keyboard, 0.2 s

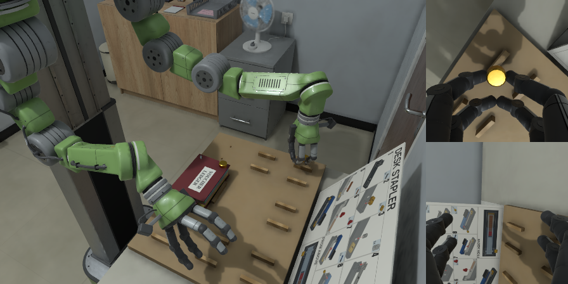R -25 600 357, 64 57 -52, -56 81 20, 114, tips 18 -65 147, 18 65 147, -18 65 147, -18 -65 146. L 257 685 725, 0 100 0, 16 0 -99, 19, tips 18 17 147, 18 -19 146, -18 -8 143, -18 7 142. Base. Camera 1619, -2 64 76, 100 3 0

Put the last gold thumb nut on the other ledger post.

L> a22 r3 w3 q18 x15
